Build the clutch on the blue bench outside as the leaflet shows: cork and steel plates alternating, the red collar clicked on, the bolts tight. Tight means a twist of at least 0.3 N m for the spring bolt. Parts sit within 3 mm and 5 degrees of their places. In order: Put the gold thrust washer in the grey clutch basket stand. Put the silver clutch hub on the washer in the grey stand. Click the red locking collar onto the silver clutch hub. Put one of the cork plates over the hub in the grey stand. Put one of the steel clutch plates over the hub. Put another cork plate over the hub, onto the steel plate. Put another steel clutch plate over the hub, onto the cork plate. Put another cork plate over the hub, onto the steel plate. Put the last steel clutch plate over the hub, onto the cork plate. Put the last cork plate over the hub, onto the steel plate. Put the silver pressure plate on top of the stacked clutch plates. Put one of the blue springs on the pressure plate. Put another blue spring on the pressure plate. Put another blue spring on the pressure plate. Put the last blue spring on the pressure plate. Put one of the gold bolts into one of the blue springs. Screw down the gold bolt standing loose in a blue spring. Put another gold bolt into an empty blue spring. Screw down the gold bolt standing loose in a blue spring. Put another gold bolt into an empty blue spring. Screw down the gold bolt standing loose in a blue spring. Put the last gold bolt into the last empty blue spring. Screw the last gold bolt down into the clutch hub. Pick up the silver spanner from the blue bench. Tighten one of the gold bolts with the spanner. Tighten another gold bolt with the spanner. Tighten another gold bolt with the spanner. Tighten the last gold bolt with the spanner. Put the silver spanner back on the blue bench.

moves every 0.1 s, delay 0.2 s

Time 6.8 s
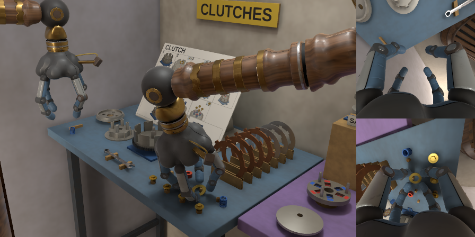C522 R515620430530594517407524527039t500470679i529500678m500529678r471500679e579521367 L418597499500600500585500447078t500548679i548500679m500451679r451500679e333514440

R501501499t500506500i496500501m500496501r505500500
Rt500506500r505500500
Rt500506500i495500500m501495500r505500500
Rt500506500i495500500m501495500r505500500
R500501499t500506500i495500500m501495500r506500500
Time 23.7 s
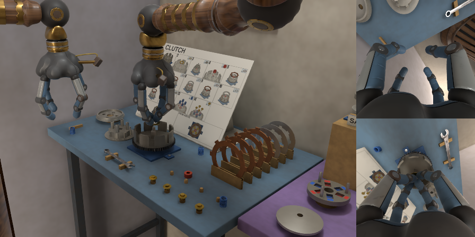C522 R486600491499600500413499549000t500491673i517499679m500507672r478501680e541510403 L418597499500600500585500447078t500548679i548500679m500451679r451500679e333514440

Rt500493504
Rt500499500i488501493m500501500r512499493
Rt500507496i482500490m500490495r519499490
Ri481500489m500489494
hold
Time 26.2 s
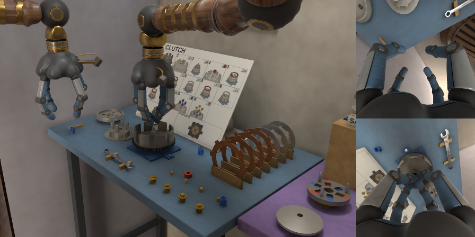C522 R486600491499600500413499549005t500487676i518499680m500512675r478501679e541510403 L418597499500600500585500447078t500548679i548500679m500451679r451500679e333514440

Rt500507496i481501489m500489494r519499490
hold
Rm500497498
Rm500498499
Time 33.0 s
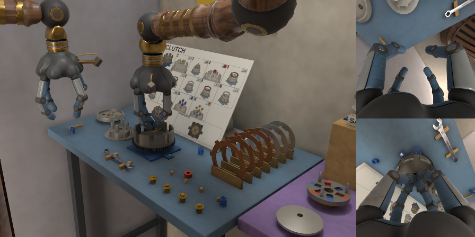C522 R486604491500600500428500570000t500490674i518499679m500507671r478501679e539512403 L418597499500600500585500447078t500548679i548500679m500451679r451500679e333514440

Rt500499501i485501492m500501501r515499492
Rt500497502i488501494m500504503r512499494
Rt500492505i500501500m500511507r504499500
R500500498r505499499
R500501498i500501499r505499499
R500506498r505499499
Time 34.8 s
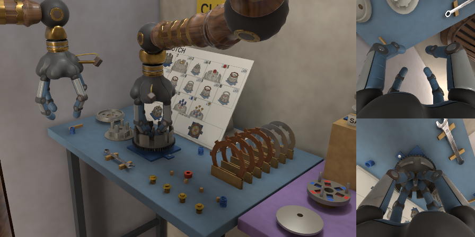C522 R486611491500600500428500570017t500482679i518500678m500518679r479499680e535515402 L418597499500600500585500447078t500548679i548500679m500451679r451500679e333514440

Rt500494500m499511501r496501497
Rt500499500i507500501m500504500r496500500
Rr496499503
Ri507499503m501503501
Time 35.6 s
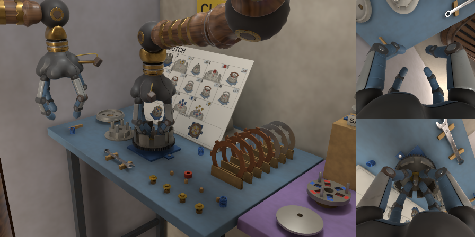C522 R486608491500600500428500570036t500473679i530500680m500528679r473499679e536515402 L418597499500600500584500446078t500548679i548500679m500451679r451500679e333514440

R503472493i497501499r501501500e513489502 L522504510501519500500
R506480486i496501499 L532507515500527500500
R510490471m500499500 L537508518500532500500e533489536
R515497457i498500499 L539507518500534500500e535487535
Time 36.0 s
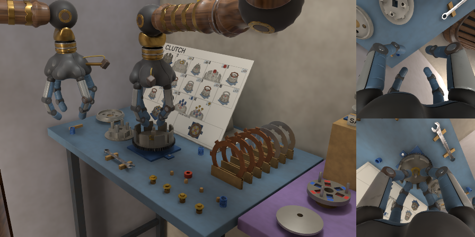C522 R487598488500600501428500570035t500473679i529500680m500528679r473500679e544511401 L427599504500600500567500426078t500548679i548500679m500451679r451500679e340512449

R519500447 L540507518501535500500e538489533
R520500441 L539507518501535500500e540491530
R520500438 L537507517501533499500e539493526
R520501439 L534506516501530499500e537494521
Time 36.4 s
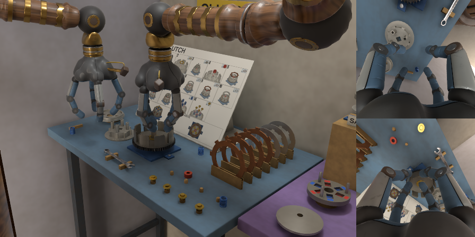C522 R494597467500600501428499570034t500473679i527500679m500527679r473500679e561519386 L445603512499600500520500402078t500548679i548500679m500451679r451500679e356507463

R520501439 L524505512501522499500e529496515
R520501440 L515503507500514500500
R518501445 L507501502500507500500
R515501454e520504468 L502499499501502499500
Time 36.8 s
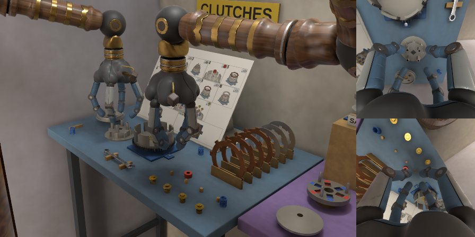C522 R502597441500600502428499570034t500473679i527500679m500527679r473500679e576526366 L456606518500600499485499401078t500548679i549500679m500451679r451500679e368504470

R511500467
R507500480
R504501490
hold
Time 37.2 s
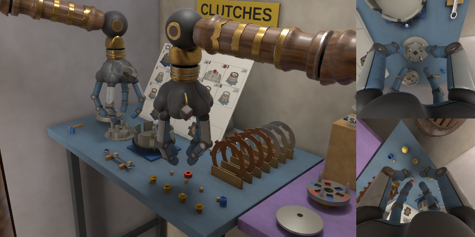C522 R507598426500600501429499570034t500473679i527500679m500527679r473500679e583527354 L456606518501600500483500401078t500548679i549500679m500451679r451500679e368505469

hold
hold
hold
hold
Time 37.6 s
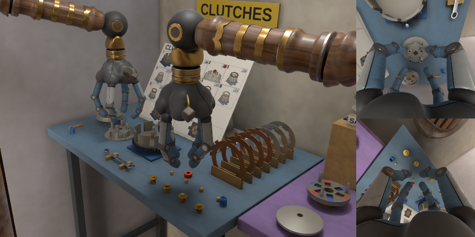C522 R507598426500600500428500570034t500473679i527500679m500527679r473500679e583527354 L456606518501600500484500401078t500548679i549500679m500451679r451500679e368505469

hold
R500500499
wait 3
L501502498
L500507498500499501500
L500513498
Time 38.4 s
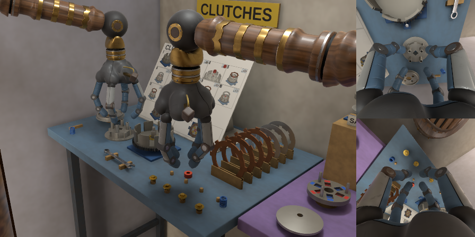C522 R507598426500600500428500570034t500473679i527500679m500527679r473500679e583527354 L456607518501600500484500401078t500548679i549500679m500451679r451500679e368505469

L500516499
L500514499
L500511499
hold
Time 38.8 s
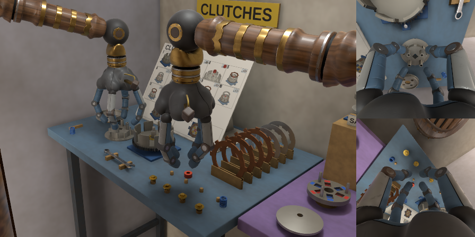C522 R507598426500600500428500570034t500473679i527500679m500527679r473500679e583527354 L456613518500600500484500401078t500548679i549500679m500451679r451500679e371508468

L500501498
hold
hold
L501498499t500497500i497500500m500503500r503500500
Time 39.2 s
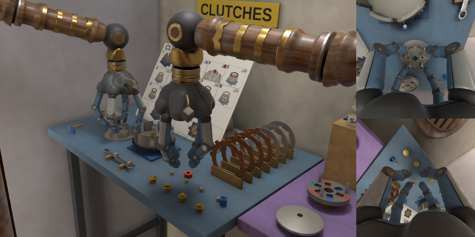C522 R507598426500600500428500570034t500473679i527500679m500527679r473500679e583527354 L456615518500600500484500401078t500548679i549500679m500451679r451500679e371509468

Lt500492500i491500500m500509500r509500500
Lt500488500i488500500m500512500r512500500
Lt500499500i497500499m500503499r503500499
Lt500495498i491500497m500510497r509500497
Lt500490495i483500492m500518492r517500492
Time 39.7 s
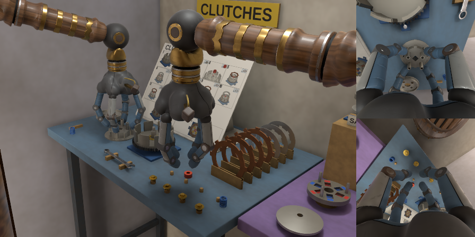C522 R507598426500600500428500570034t500473679i527500679m500527679r473500679e583527354 L456615518500600500484500401061t500539679i540500679m500459680r460500679e371509468

L500498498t500484493i477500490m500523490r523500490
L500492498
L500484499t500487495i479499491r521499491
L501472498e498486507
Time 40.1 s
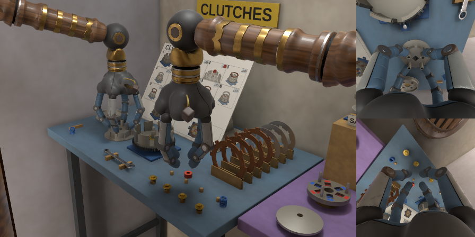C522 R507598426500600500428500570034t500473679i527500679m500527679r473500679e583527354 L456614517500600500484500401057t500538677i538501678m500461678r461501678e371509468

L503461496500499500500e496481508
L507457493500498500500e498482508
L512460489500497500500e501485507
L522470480499497500500e511492508
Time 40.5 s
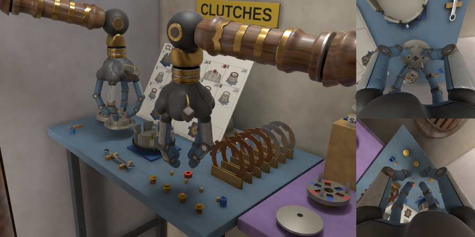C522 R507598426500600500428500570034t500473679i527500679m500527679r473500679e583527354 L458600516500600500486500401057t500538677i538501678m500461678r461500678e368502470

L533481471499496500500e520499508
L541492464500496501500e527506507
L543499462500496501500e531509506
L540502464500497500500i480498491m499521491e530510504
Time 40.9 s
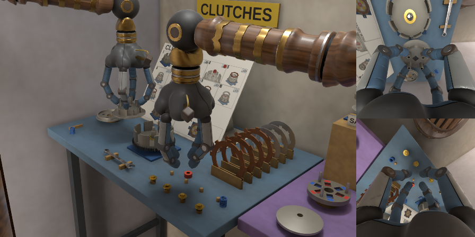C522 R507598426500600500428500570034t500473679i527500679m500527679r473500679e583527354 L470591505499600500492500400057t500538677i538501678m500461678r461500678e373501473

L532502470500498500500e526509502
L522501479500498499500e519507501
L513500487
L506499493
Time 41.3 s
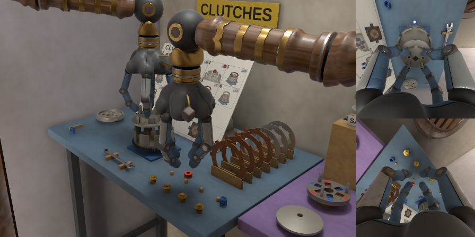C522 R507598426500600500428500570034t500473679i527500679m500527679r473500679e583527354 L484593492499600500496500400057t500538677i538501678m500461678r461500678e384504474

hold
hold
hold
L500502500500499500500
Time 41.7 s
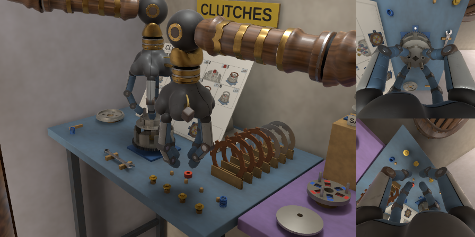C522 R507598426500600500428500570034t500473679i527500679m500527679r473500679e583527354 L486593491500600500496500400057t500538677i538501678m500461678r461500678e385505474

L500507500500498500500
L501512500i480497491r521499491
L501514499
L500514498
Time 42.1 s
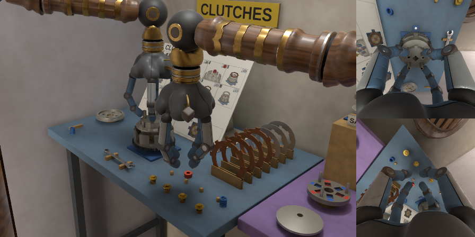C522 R507598426500600500428500570034t500473679i527500679m500527679r473500679e583527354 L486597491500600499498499400057t500538677i538500678m500461678r461500678e385507473

L499512498e505504499
L499510499
L500509499
L500505499
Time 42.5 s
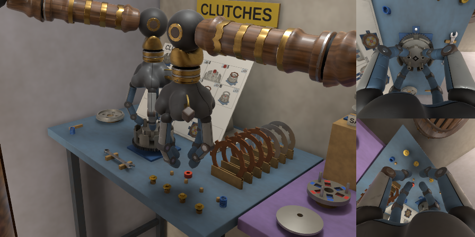C522 R507598426500600500428500570034t500473679i527500679m500527679r473500679e583527354 L486603491500600499498499400057t500538677i538500677m500461678r461500678e386510472

hold
hold
R501502503500501500500 L500499499t500491496i485498494m499517493r516498494
R501505508500502500500 Lt500497499i495499498m500506498r506499498
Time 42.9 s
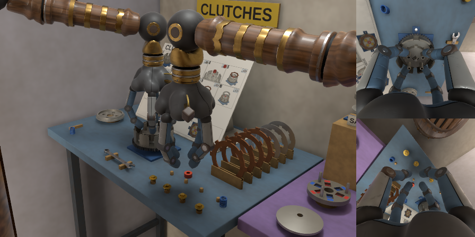C522 R507598426500600500428500570034t500473679i527500679m500527679r473500679e583527354 L486605491500600500498500400057t500538677i538500677m500461678r461501678e386510471

R502509516500503500500 Lt500501500i501500500m500499500r499500500
R504514524500504499500 Lt500501500i501500500m500499500r499500500
R505519532500506499500 L500494499t500502500i501500500m500498500r498500500
R505522536501507500500 L500487499t500502500i502500500m500498500r498500500
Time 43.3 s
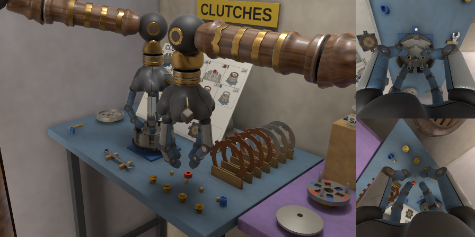C522 R508602433500600499432501573034t500473679i527500679m500527679r473500679e580528358 L486605491500600500498500400061t500540678i540500678m500459678r459500678e386510471

R504520533501507500500 L500479499t500506500i506500500m500494500r494500500
R504516527501506500500e487499517 L500476499500501500500t500506500i507500500m500494500r494500500e500488506
R503510518501504500500 L498479501501506501500t500505501i506500501
R502505511 L495486504502513501500t500503501m500497501r497500501
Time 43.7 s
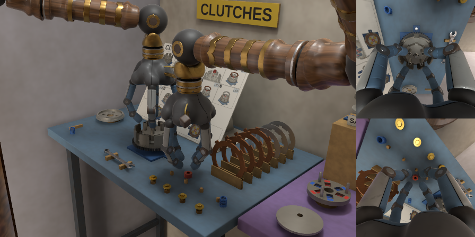C522 R510611447501600498439502579034t500473679i527500679m500527679r473500679e573529366 L486597492500600500497500400072t500545678i545500678m500454678r455500678e385507473

R501502504501501500500 L492491508503522501500i502500501
L488494511505529501500e494481507
L487495513506533501500e491479507
L487495514505534501500e490481505
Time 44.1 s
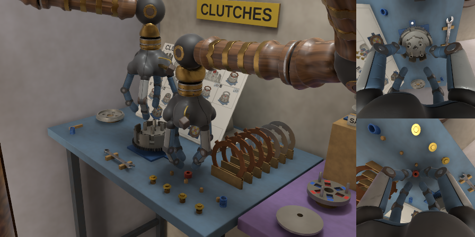C522 R511613451500600499441501581034t500473679i527500679m500527679r473500679e571529368 L482593496499600505467505406077t500548679i548500679m500451679r451500679e382500476

L487496514505534501500e490481504
L487496514506534502500e490480504
L487496514506534503500e492480504
L486496514506533503500e491480503
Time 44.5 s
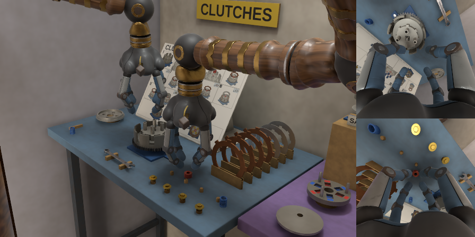C522 R511613451501600499441501581034t500473679i527500679m500527679r473500679e571529368 L477592503502599513424510436077t500548679i548500679m500451679r451500679e377491477

L486496513506533504500e492480503
L487496513507533505500e494480503
L487496514507533506500e495479503
L487496514508533506500e496478503
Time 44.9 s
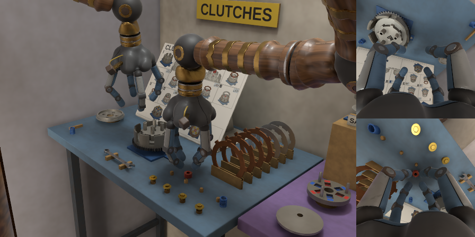C522 R511613451501600499441501581034t500473679i527500679m500527679r473500679e571529367 L471590510505598521402509482077t500548679i548500679m500451679r451500679e372481479

L487497513508533507500e498478503
L487496514508533508500e499477503
L487496514508532509500e501478503
L487496513508531510500e502476503
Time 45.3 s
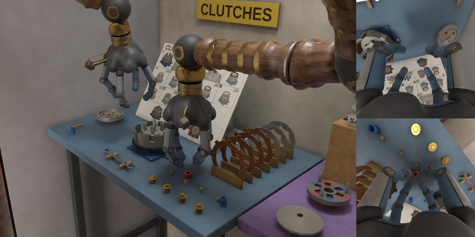C522 R511613451501600499441501581034t500473679i527500679m500527679r473500679e571529367 L465589517508595529406498533077t500548679i548500679m500451679r451500679e370471480

L487496513508531510500e504476503
L487496513508532511500
L486496514509531511500
L486496514509531511500e496492499
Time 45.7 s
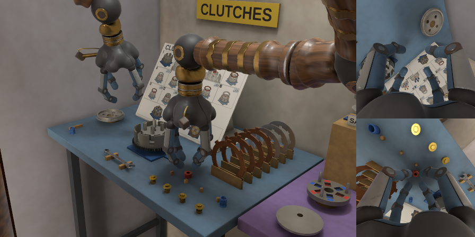C522 R511613451501600499441501581034t500473679i527500679m500527679r473500679e572529367 L460588524510593536434479572077t500548679i548500679m500451679r451500679e371460481

L487496513509529511500e494497498
L488497511508526510500e490504497
L492497508506520508500e491505497
L495498505504512505500e497499499
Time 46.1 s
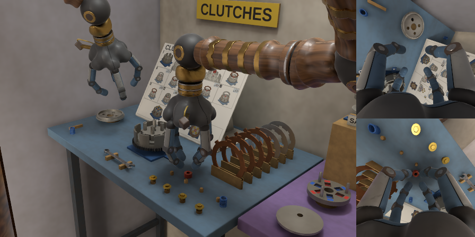C522 R511613451501600499441501581034t500473679i527500679m500527679r473500679e571529367 L454587531513589543475461588077t500548679i548500679m500451679r451500679e367457480

L498498502502506502500
hold
hold
hold
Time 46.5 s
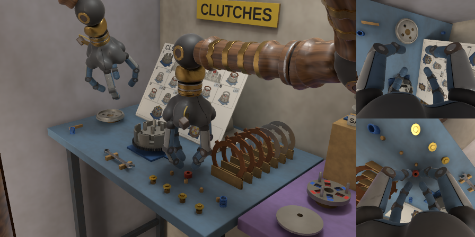C522 R511613451500600499441501581034t500473679i527500679m500527679r473500679e572529367 L453587532515588545488457589077t500548679i548500679m500451679r451500679e366456479

R499504499501501500500 L500499498
R499509499
R500514498
R500516498
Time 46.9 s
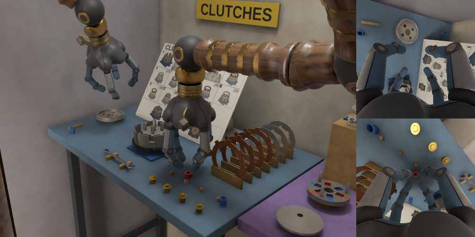C522 R511615451501600500442500581034t500473679i527500679m500527679r473500679e571530367 L453587532515588545488457589077t500548679i548500679m500451679r451500679e366456479

R500516498
R500513499
hold
R501501498
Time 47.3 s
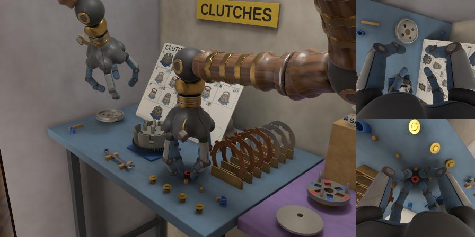C522 R510622451500600500442500581034t500473679i527500679m500527679r474500679e569532366 L453587532514588545488457589077t500548679i548500679m500451679r451500679e366456479

Rr499500500
hold
Rt500502500i498500500m499498500r502500500
Rt500508500i492500500m499492500r508500500
Rt500504500i497500500m499497500r503500500
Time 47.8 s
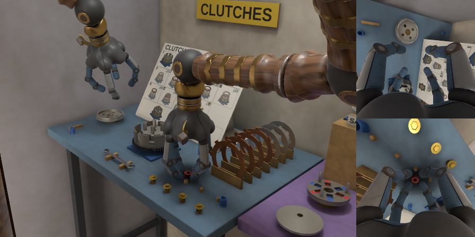C522 R511622451500600500442500581033t500474679i526500679m501526679r474500679e569532366 L453587532514588545488457589077t500548679i548500679m500451679r451500679e366457479

Rt500505498i492500497m500492497r508500497
Rt500509495i486500493m500486493r515500493
Rt500512494i483500491m500483491r518500491
Rt500510495r515500492
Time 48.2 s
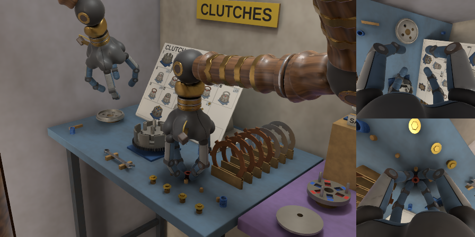C522 R511622451501600500442500581018t500481677i519500677m500519677r481500677e569532366 L453587532514588545488457589077t500548679i548500679m500451679r451500679e366457479

R500493499
R499486499
R498478502e504490508
R494474508500499500500
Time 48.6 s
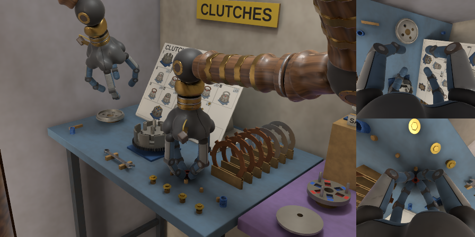C522 R510620451501600500442500581017t500482677i518500677m500518677r482500677e569532366 L453587532514588545488457589077t500548679i548500679m500451679r451500679e366456479

R486472522500498500500
R478472534500497500500
R473471542500497500500
R471470544501497500500e470474545
